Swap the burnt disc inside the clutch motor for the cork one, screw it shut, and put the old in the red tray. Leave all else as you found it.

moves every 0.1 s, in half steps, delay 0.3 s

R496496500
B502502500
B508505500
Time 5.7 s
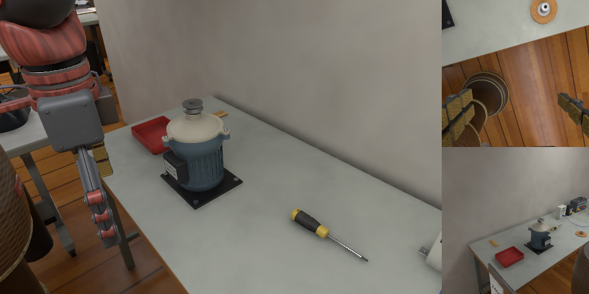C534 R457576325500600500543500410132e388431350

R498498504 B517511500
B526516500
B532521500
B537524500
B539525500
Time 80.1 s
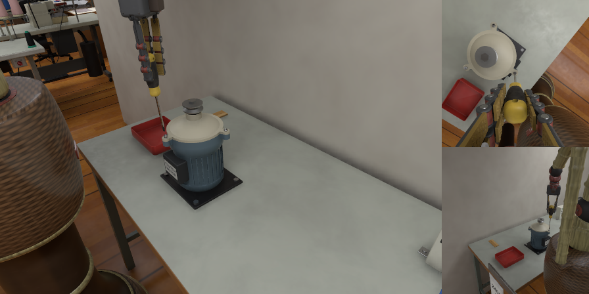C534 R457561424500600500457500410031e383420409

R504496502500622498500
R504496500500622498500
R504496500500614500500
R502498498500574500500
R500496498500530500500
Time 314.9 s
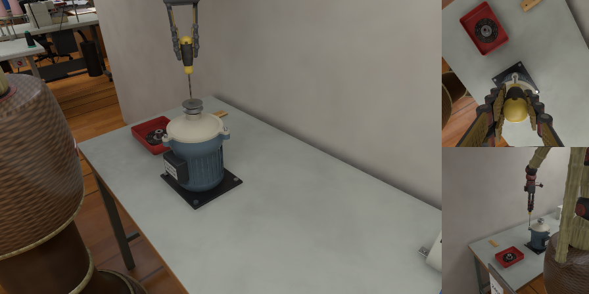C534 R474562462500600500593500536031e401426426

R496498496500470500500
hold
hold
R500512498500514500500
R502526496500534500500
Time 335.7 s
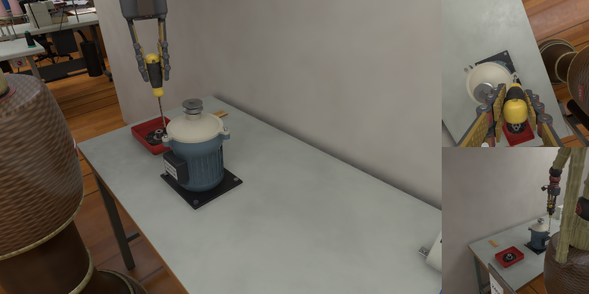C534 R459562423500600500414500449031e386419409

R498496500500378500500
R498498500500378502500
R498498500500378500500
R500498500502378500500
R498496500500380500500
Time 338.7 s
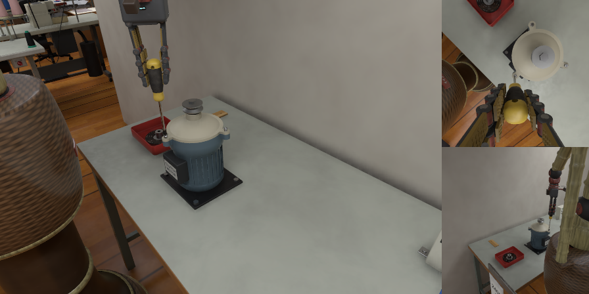C534 R459565423500600500597500476031e389420410

R496508496502622498500
R496508498500622498500
R496508498500622500500
R496508498500622500500
R496508498500622500500
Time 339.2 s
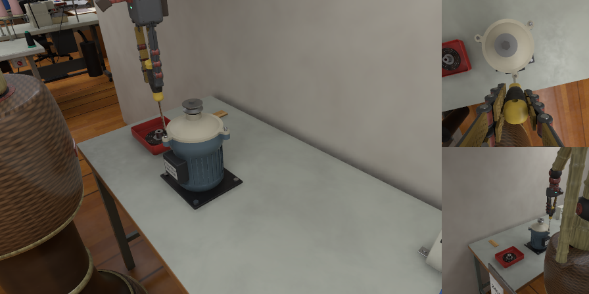C534 R459565423500600500525500403031e389420410

R496508498500622498500
R494508498500622498500
R496508498500622498500
R496508500500622500500
R498508500500622500500
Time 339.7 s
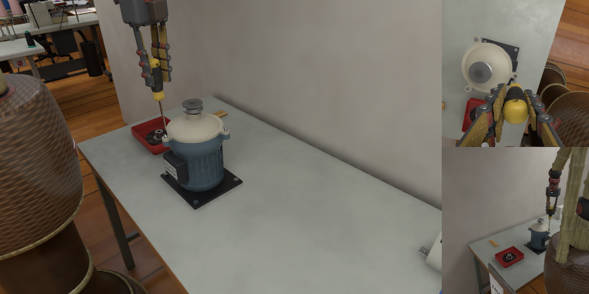C534 R459565423500600500427500432031e388420410

R496508498500622500500
R496508496500622500500
R496508496500624500500
R496508498500624500500
R496506498500612500500
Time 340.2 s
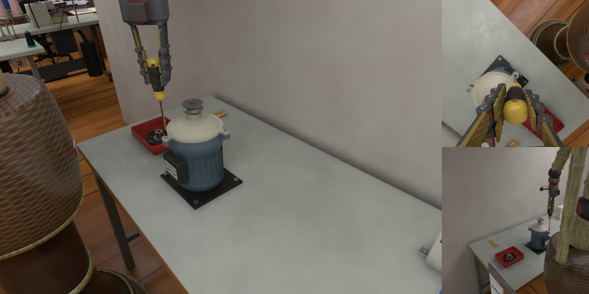C534 R459565424500600500402500521031e389420410

R496498498502560500500
R496488498502496500500
R496482498502436502500
R496478498500400500500
R496486498500384500500
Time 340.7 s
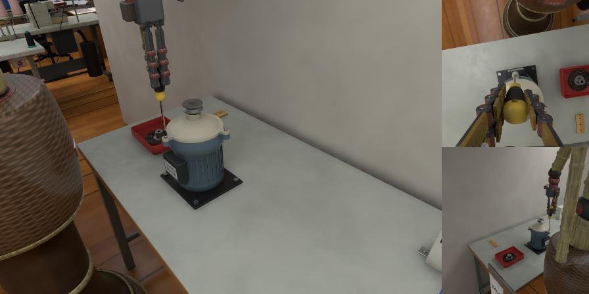C534 R459565424501600500444500583031e388420410

R496494498500380500500
R496498498500378500500
R498498498500378500500
R498496496500380500500
R498496496500380500500
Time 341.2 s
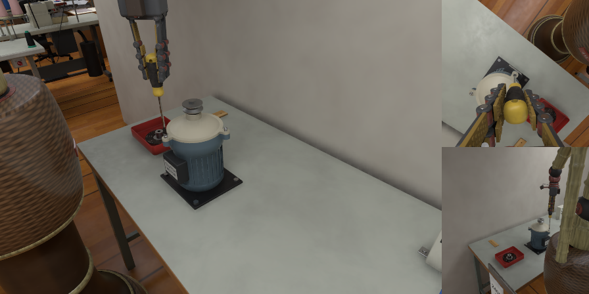C534 R459563424500600500401500511031e386419409

R498496496500378500500
R498496496500378500500
R498498498500378502500
R498498498500378500500
R500498498500378500500
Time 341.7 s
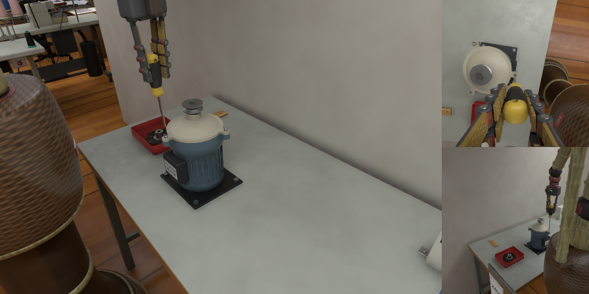C534 R458562423501600500453500412031e386419409

R500496496502380500500
R500496496500380500500
R500496498500378500500
R498498498500378500500
R500498498500378500500
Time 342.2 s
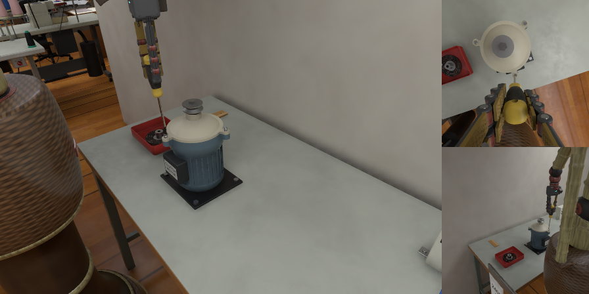C534 R459562423500600500555500416031e386419409

R500498498500378500500
R500496500500378500500
R498496500502380500500
R498496500502388500500
R498496500500426500500
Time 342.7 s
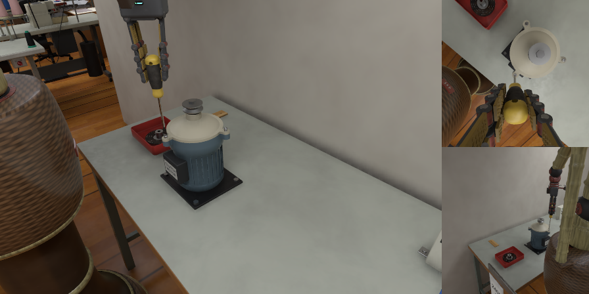C534 R459563423500600500600500499031e386419409

hold
R500498498500494500500
hold
R498496498
R498496498
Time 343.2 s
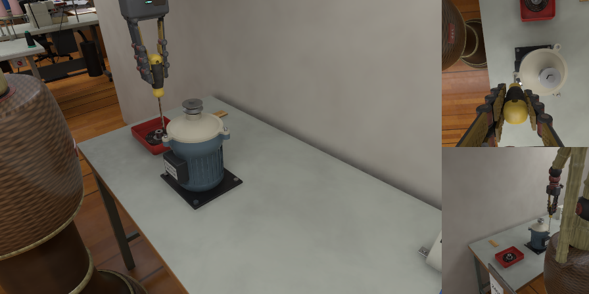C534 R459563423500600500581500559031e386419409

R500496496
hold
hold
R500496498
hold
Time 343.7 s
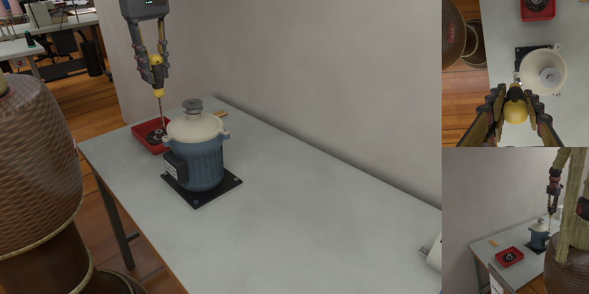C534 R459563423500600500580500560031e387419409

hold
R498514498500514500500
R496526498500534500500
R496522498500570500500
R496508498500600498500
R494508498500618498500
R494508498500622498500
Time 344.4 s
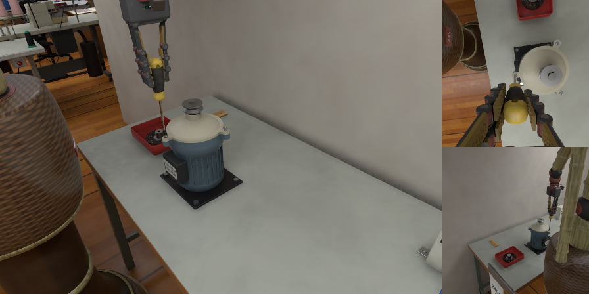C534 R460565423500600500589501546031e389420410

R494508498500622498500
R496508498500622498500
R496508498502622498500
R496508498502622498500
R494508500500622498500
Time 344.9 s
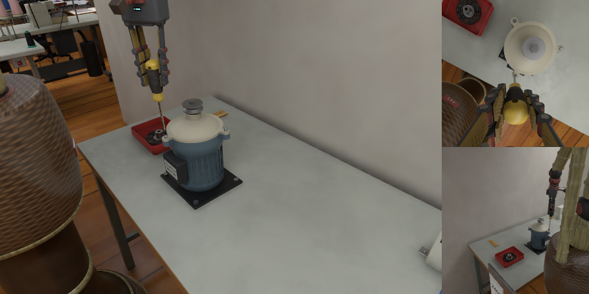C534 R459565423500600499585500447031e389420410

R494508500500622500500
R496508500500622500500
R496508500500622500500
R496508500500622498500
R496508500500622498500
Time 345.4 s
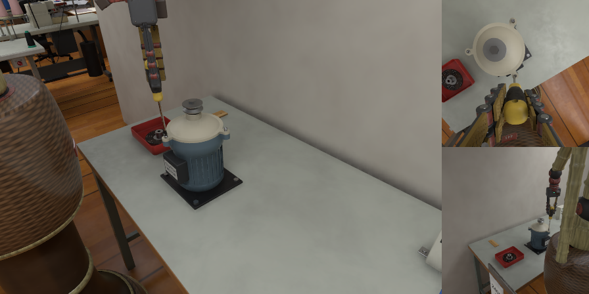C534 R459565423500600500494500400031e389420410

R496508500500622498500
R496508500500622500500
R498508500502622500500
R498508498502624500500
R498508498500624500500
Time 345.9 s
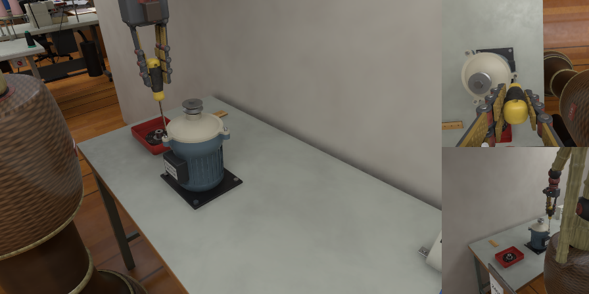C534 R459565424500600499409500458031e389420410

R498508498500622500500
R498508498500622500500
R498506496500612500500
R496496498500560502500
R496486498500496502500
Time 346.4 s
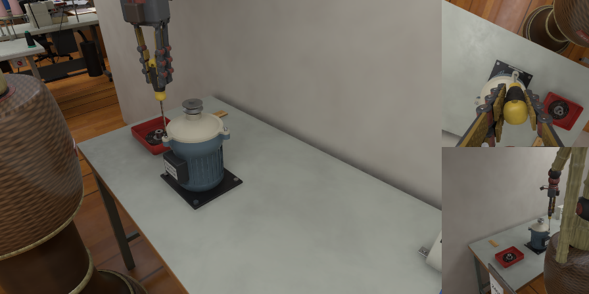C534 R460566424501600500420501560031e389420410

R496480498502438502500
R494480498502400500500
R492488499500382500500
R494492500500380500500
R494496500500380500500
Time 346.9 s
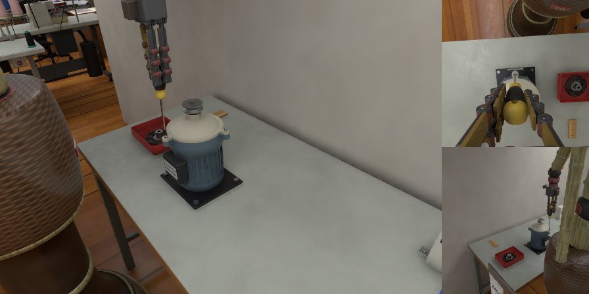C534 R460564424500600500427500568031e387419410

R496498498502378500500
R496498494502378500500
R496496494500380500500
R496496494500380500500
R496498496500378500500
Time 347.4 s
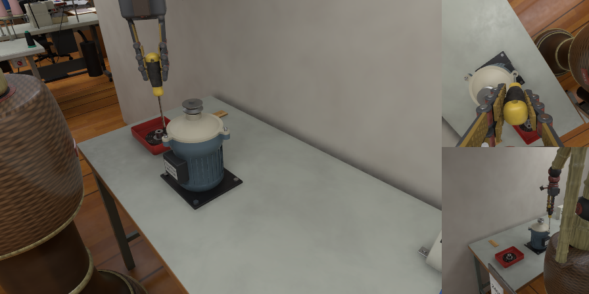C534 R458563424500600500405500468031e386419409

R498498494500378500500
R498498494500378500500
R500496494500378500500
R500496496500378500500
R502496496500378500500
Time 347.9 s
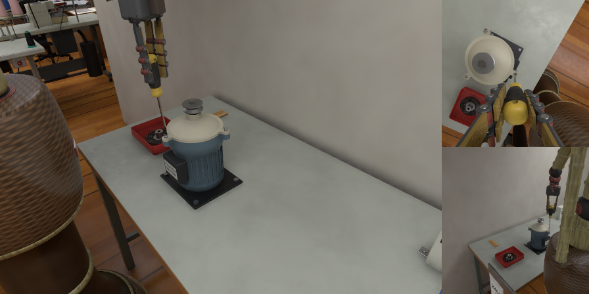C534 R458563423500600500483500401031e386419409

R502498496500380500500
R502498496502380500500
R502496498502378500500
R502496498500378500500
R502496500500378498500
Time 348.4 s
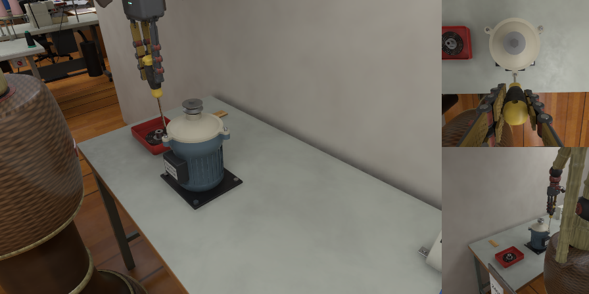C534 R459563422500600500579500438031e386419409

R502498500500378500500
R500496500500386500500
R500496500500426500500
hold
hold
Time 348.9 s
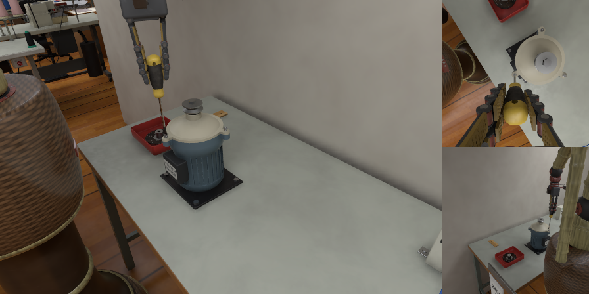C534 R460563422500600500592500540031e387419409

hold
R500498496
R502498494
hold
R500496496500498500500
hold
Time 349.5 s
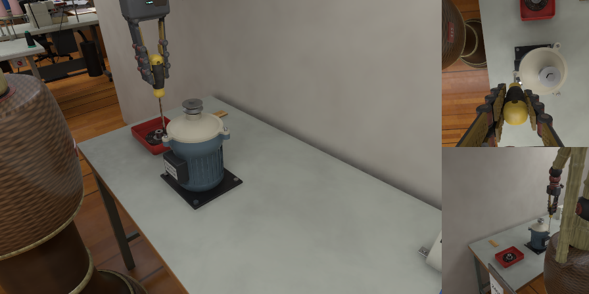C534 R460563422500600500581500559031e387419409

hold
R498512498500516500500
R496526498500536500500
R494524498500570500500
R492506499500600498500
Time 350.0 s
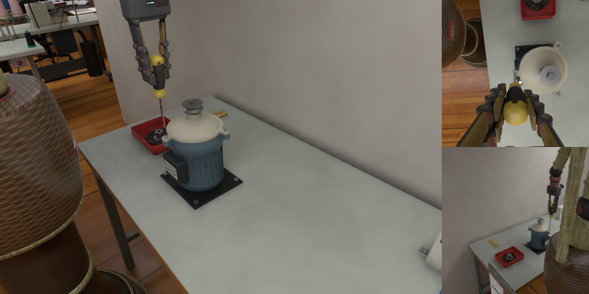C534 R460563422500600500581500559031e388420409

R490500499500616498500
R490500499502620500500
R492500501502622500500
R492500501502622500500
R492500503500622500500
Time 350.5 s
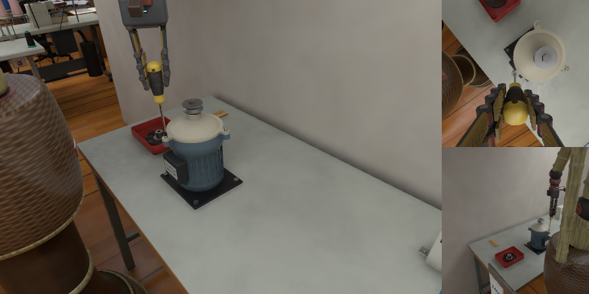C534 R459566422501600499599499487031e389420409

R494500504502622500500
R494500504502622500500
R496502504502622500500
R496500504500622500500
R498500506500622500500
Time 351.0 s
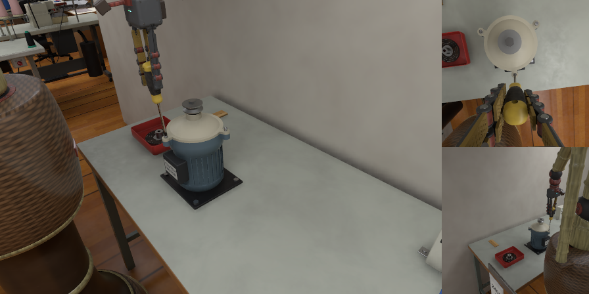C534 R458566423500600499536499407031e388420410

R498500506500622498500
R500500504502622498500
R500500502502622498500
R502500502502622498500
R504500502500622500500
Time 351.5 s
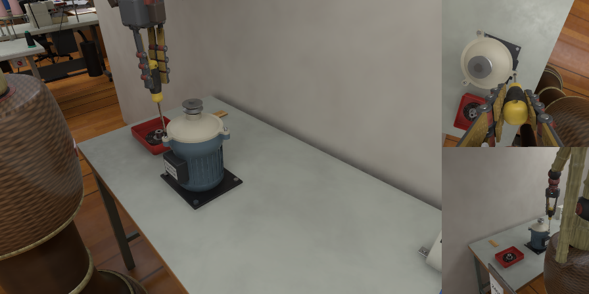C534 R458566424500600499435499424031e389420410

R504500500500622500500
R504500498500622500500
R504500498500622498500
R504500496500622498500
R504500496500612498500
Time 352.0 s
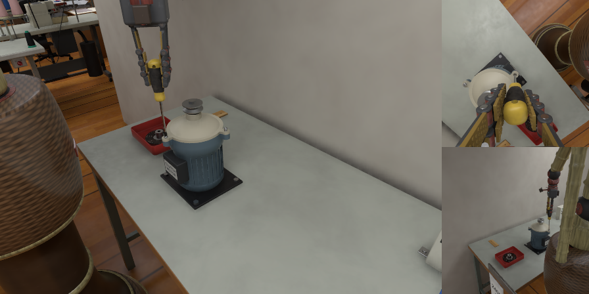C534 R459567425500600500402500522031e390421411

R502490498500560500500
R498480500500496500500
R494476502502436500500
R490480501502400500500
R490488501502384500500
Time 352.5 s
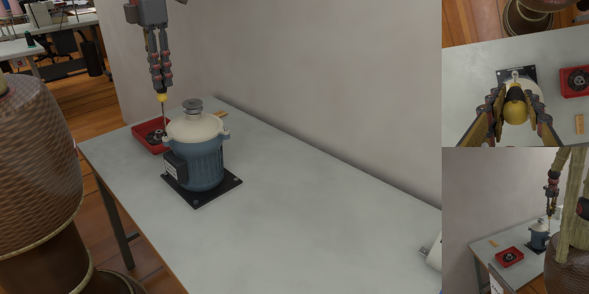C534 R461566424500600500447500585031e389420410

R492494501500380500500
R492498499500378500500
R492496499500378500500
R490496497502380500500
R490496495502380500500
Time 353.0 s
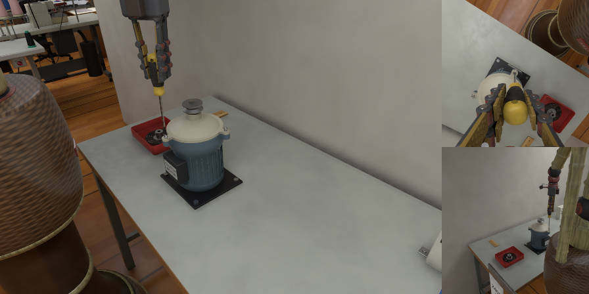C534 R459563425500600500401500510031e387419410

R491498491500378500500
R495496490500378500500
R497496490500378500500
R499496492500380500500
R499498492500378500500
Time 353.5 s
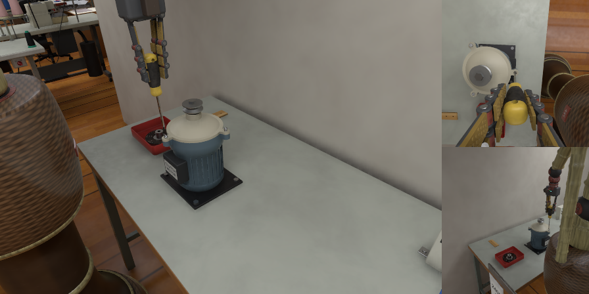C534 R457563424500600500444500417031e385419409

R501498492500378500500
R501496492500378500500
R503496492500380500500
R504496494500380500500
R506498496500378500500
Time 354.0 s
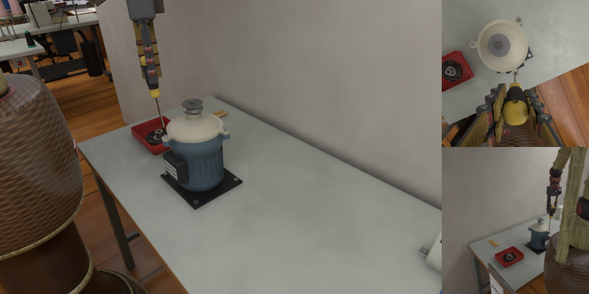C534 R457563422500600500546500411031e385419409

R506498498502378500500
R506498500502378500500
R504496500500378498500
R504496502500386498500
R502496502500426500500
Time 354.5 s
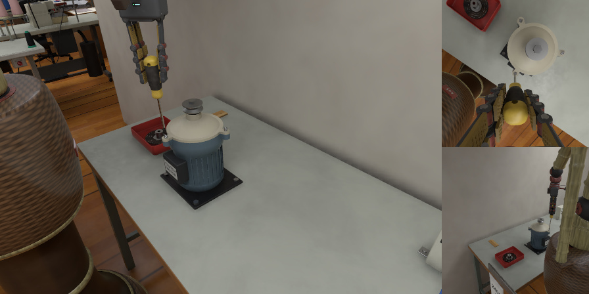C534 R459563421500600500600500498031e387419409

hold
hold
R498496498
R496498498
R496512496500514500500
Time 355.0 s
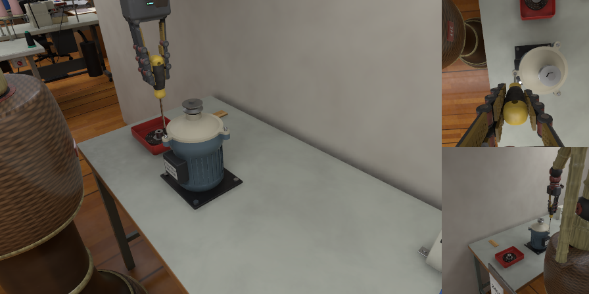C534 R460563422500600500581500559031e388419409

R496526496500532500500
R494522496500566500500
R492506499500594500500
R490500499500610500500
R490500501500612500500
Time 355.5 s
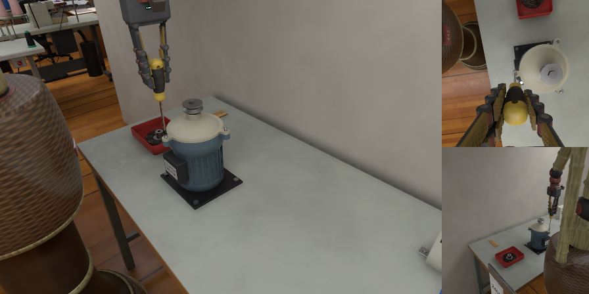C534 R460566422500600500586500551031e389420409

R492500501502612500500
R492500503502612500500
R492500503502614500500
R494500502500614500500
R494500504502614500500
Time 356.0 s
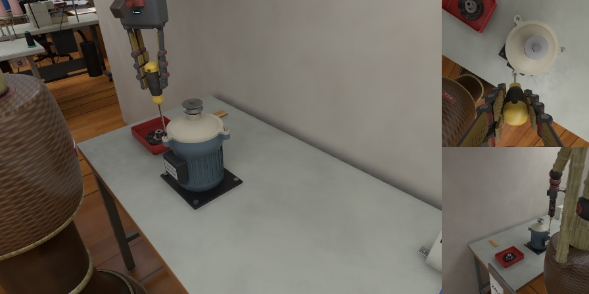C534 R458567422500600500589499454031e389420409

R494500504502612500500
R494500504502612500500
R494500504502606500500
R496500504500570500500
hold
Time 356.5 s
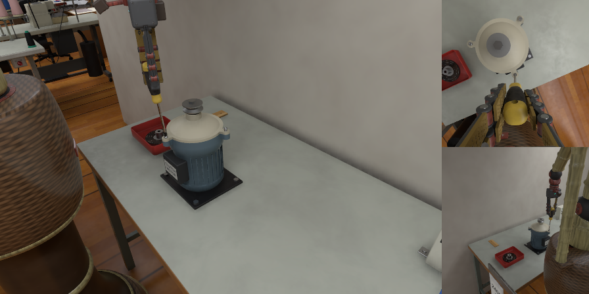C534 R457567423500600499518499402031e388420410

R496500498502506500500
R496500498
hold
hold
R498502500
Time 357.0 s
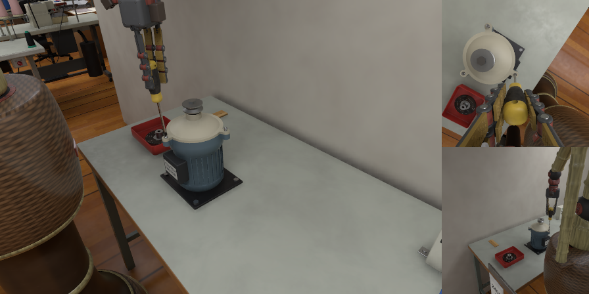C534 R457567424501600500469500405031e388420410

R498504498
R498506498
hold
hold
R498504502500534500500
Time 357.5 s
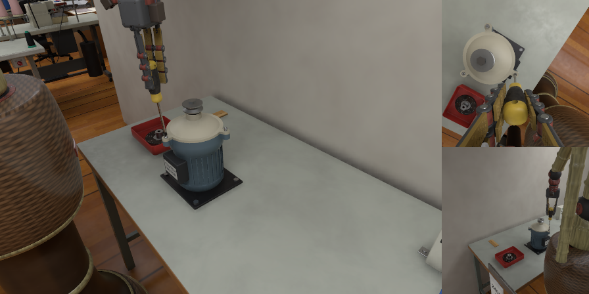C534 R457567424500600500469500405031e388420410

R498504502500566500500
R500504502502584500500
R500504502502580500500
R498504500502554500500
R498504498500526498500
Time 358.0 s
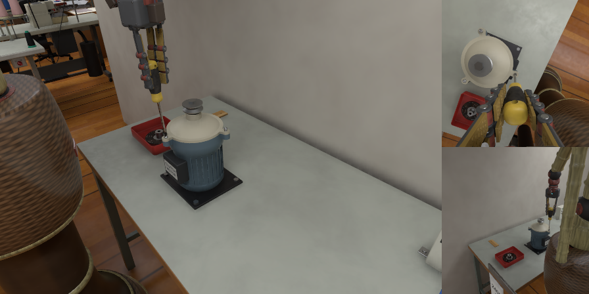C534 R458567424500600499444499417031e389420410

hold
R496504498
hold
R498502498502500500500
R500490496502486500500
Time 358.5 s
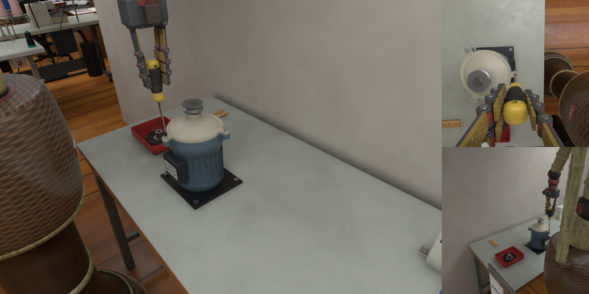C534 R458567425500600499422500438031e389420410

R506476494502466500500
R523466484500434500500
R538468477500408500500
R550474474500394500500
R554476474500388500500
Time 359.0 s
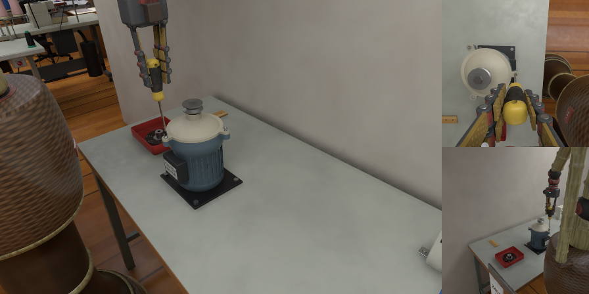C534 R459564424501600500433501426031e388420409

R553482482500386500500
R550488492500386498500
R548494500500386498500
R548496504500386498500
R549496506500386498500
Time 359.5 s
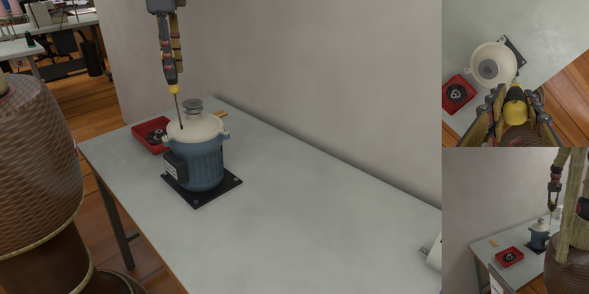C534 R472559419499600500521501402031e395421408

R549496506500386498500
R547498506500386500500
R543498509502386500500
R537498515502386498500
R530498520502386498500
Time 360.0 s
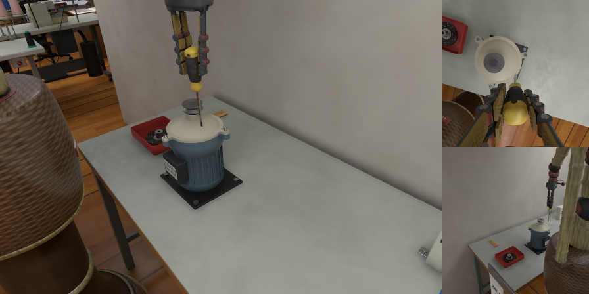C534 R485559420500600500594500466031e405425410

R526498522500386498500
R528498522500386498500
R528498520500388498500
R528498520502392500500
R519504517502416500500
